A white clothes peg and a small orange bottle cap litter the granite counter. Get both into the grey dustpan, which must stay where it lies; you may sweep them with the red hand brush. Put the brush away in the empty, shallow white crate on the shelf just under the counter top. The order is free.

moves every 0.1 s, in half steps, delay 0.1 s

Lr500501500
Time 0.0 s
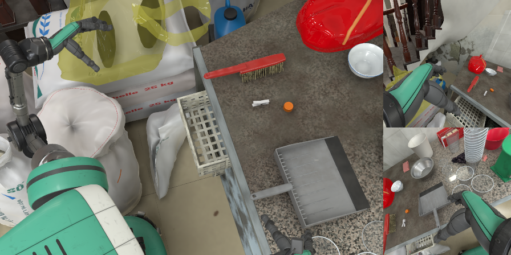C566 R542738291493561579586544474096t515488623i521606624m504606625r487607622l472604602e508750193 L427724407574567496476522405096t515512623i521394624m504394625r487393622l472396602e359777367

L512510508t500494501i500506501m500506500r500506500l500504502
L530526518t500489501i500511501m500512500r500512500l500509504
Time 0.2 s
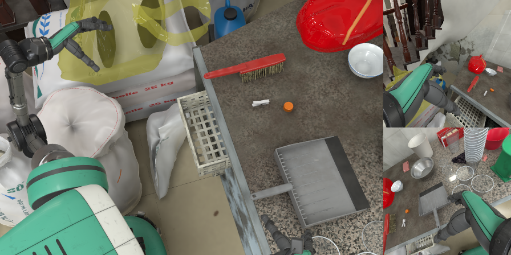C566 R542738291493561579586544474096t515488623i521606624m504606625r487607622l472604602e508750193 L427725408574567497476522405096t515511623i521396625m504395625r487395622l472396603e359777367

L551546531t500489501i500512501m500512500r500512500
L567558542t500488500i500512500m500512500r500512500
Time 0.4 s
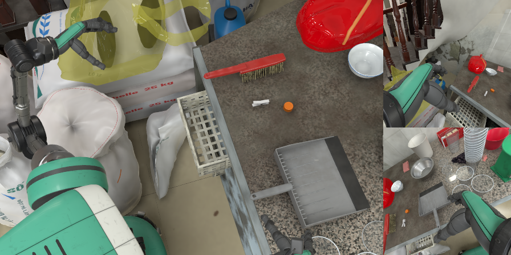C566 R542738291493561579586544474096t515488623i521606624m504606625r487607622l472604602e508750193 L432729411574567496476522405083t515502624i521405626m504404625r487404622l472403606e360779366

L577566546t500495501i500502500m500501500r500506500l501505502
L581568547500498500500t500485500i500507500m500504500r500505500l501506503
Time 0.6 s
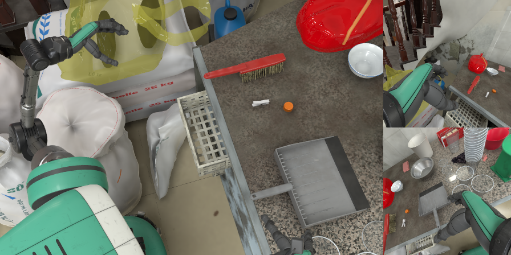C566 R542738291493561579586544474096t515488623i521606624m504606625r487607622l472604602e508750193 L440736416574567496476521405072t515497625i521410626m504409625r488410622l472405606e360780366

L584568544500496500500t500497500i500502500m500504500
L586566544498496500500t500492500i500505500m500504500e505490513
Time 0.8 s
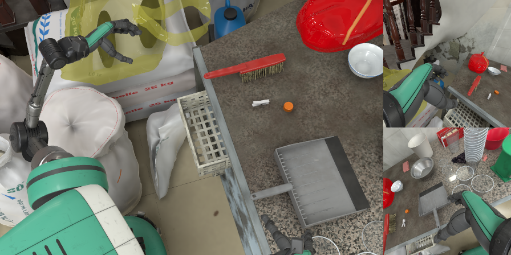C566 R542738291493561579586544474096t515488623i521606624m504606625r487607622l472604602e508750193 L448743420574567496476521405064t515490625i521413626m504410625r488411622l473409608e361780366

L590564541498494500500t501483498i500511500m500508500e506482521
L592562541498492500500t500503500i500500499m500501500
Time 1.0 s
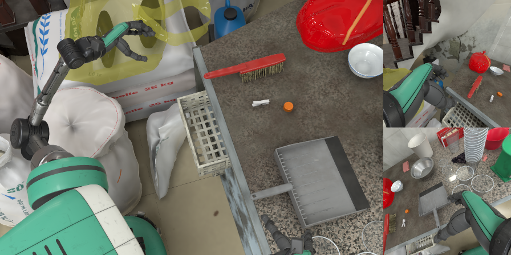C566 R542738291493561579586544474096t515488623i521606624m504606625r487607622l472604602e508750193 L457749425573568497477520405057t515487625i521416626m504413625r488412622l473410609e361779368

L595558536498488500500i500497500
L598556533496488501500
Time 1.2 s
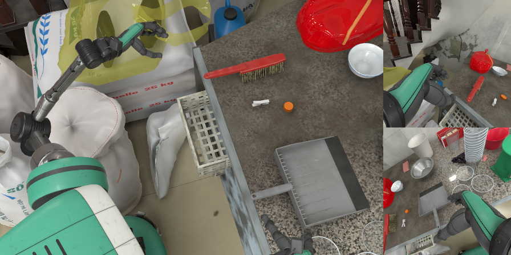C566 R542738291493561579586544474096t515488623i521606624m504606625r487607622l472604602e508750193 L466755429573568498480519404059t515488625i521415625m504414625r488412622l473410609e364776372

L603550526494484501500
L606546521493482504500e551446561
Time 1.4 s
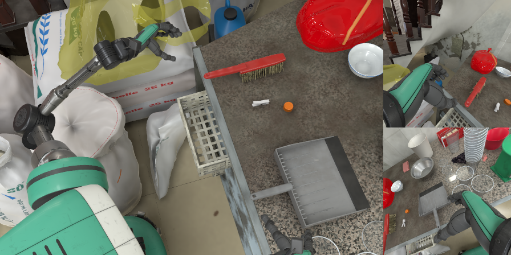C566 R542738291493561579586544474096t515488623i521606624m504606625r487607622l472604602e508750193 L479762432573569501486516402066t515493625i521413626m504413625r488412622l473410609e368773377

L609538515493478504500e564428567
L614532508491474506500e583410569
